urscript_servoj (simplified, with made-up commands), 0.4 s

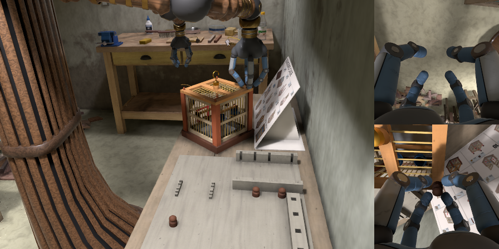R joints 7 78 -96 74 80 -81 68, 712 117 244, 0 0 -100, 100 0 0, 34, tips 0 -26 179, 27 0 179, 0 27 179, -26 0 179. L joints 41 64 85 53 -66 -78 37, 367 940 107, -1 0 -100, 67 -74 -1, 60, tips 0 40 179, 40 0 179, 0 -40 178, -40 0 178. Torso joints 494. Camera 584 -1123 673, -9 89 -44, 100 7 -7
right: servoj([0.1175, 1.3689, -1.6683, 1.2890, 1.4012, -1.4182, 1.1955])
right: rq_move(211)
right: set_thumb([0.000, -0.026, 0.179])
right: set_index([0.027, 0.000, 0.179])
right: set_middle([0.000, 0.027, 0.179])
right: set_ring([-0.026, 0.000, 0.179])
left: servoj([0.7083, 1.1106, 1.4834, 0.9195, -1.1508, -1.3574, 0.6533])
left: rq_move(176)
left: set_thumb([0.000, 0.040, 0.179])
left: set_index([0.040, 0.000, 0.179])
left: set_middle([0.000, -0.040, 0.178])
left: set_ring([-0.040, 0.000, 0.178])
set_torso([0.494])

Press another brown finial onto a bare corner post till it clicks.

right: servoj([0.1261, 1.3864, -1.6502, 1.3123, 1.4104, -1.4433, 1.2048])
right: rq_move(212)
right: set_index([0.027, 0.000, 0.178])
right: set_ring([-0.026, 0.000, 0.178])
left: servoj([0.7080, 1.1105, 1.4836, 0.9206, -1.1505, -1.3576, 0.6526])
left: rq_move(177)
left: set_thumb([0.000, 0.040, 0.178])
